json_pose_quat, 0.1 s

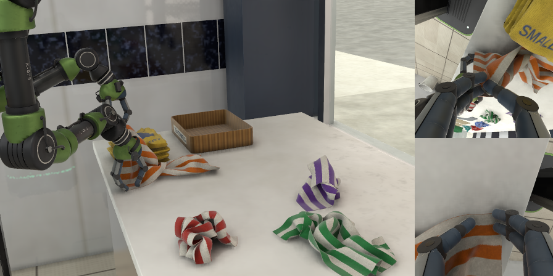R 337 58 17, 0 -1 -100, -97 -23 0, 25, tips 0 -21 145, 12 21 146, -12 21 146. L 336 163 182, 5 -45 -89, 90 40 -15, 0, tips 0 7 145, 12 -4 146, -12 -5 147. Base. Camera 132 -1485 644, 27 91 -30, 95 -30 -5
{"right": {"position": [0.337, 0.058, 0.017], "rotation": [0.003, 0.783, -0.622, 0.000], "gripper": 0.025, "thumb": [0.000, -0.021, 0.145], "index": [0.012, 0.021, 0.146], "middle": [-0.012, 0.021, 0.146]}, "left": {"position": [0.336, 0.163, 0.182], "rotation": [0.144, 0.515, 0.825, -0.184], "gripper": 0.000, "thumb": [0.000, 0.007, 0.145], "index": [0.012, -0.004, 0.146], "middle": [-0.012, -0.005, 0.147]}, "base": [0.000, 0.000, 0.000]}

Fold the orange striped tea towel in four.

{"right": {"position": [0.338, 0.058, 0.015], "rotation": [0.004, 0.783, -0.622, 0.000], "gripper": 0.017, "thumb": [0.000, -0.016, 0.145], "index": [0.012, 0.017, 0.146], "middle": [-0.012, 0.018, 0.146]}, "left": {"thumb": [0.000, -0.016, 0.131], "index": [0.012, 0.014, 0.136], "middle": [-0.012, 0.014, 0.137]}}
